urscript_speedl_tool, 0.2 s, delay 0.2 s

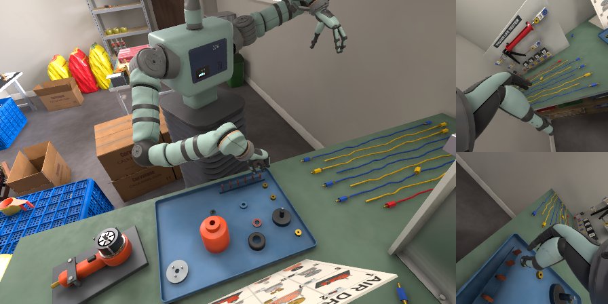R 53 546 546, 0 100 0, 95 0 30, 7, tips 13 25 104, 13 53 105, 5 37 63. L 310 247 814, 0 100 0, -68 0 74, 81, tips 13 10 103, 18 -89 104, 3 -90 105. Base. Camera 609, -6 64 77, 100 10 0

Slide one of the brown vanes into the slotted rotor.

speedl(in_tool([0.020, 0.017, 0.044, 0.01, 0.02, -0.36]), a=5) # right
rq_move(235) # right
set_thumb([0.000, 0.000, 0.000]) # right
set_index([0.000, 0.000, 0.000]) # right
set_middle([0.000, 0.000, 0.000]) # right
speedl(in_tool([0.000, 0.000, 0.000, 0.00, 0.00, 0.00]), a=5) # left
rq_move(0) # left
set_thumb([0.000, 0.000, 0.000]) # left
set_index([0.000, 0.000, 0.000]) # left
set_middle([0.000, 0.000, 0.000]) # left
set_base([0.000, 0.000, 0.00])
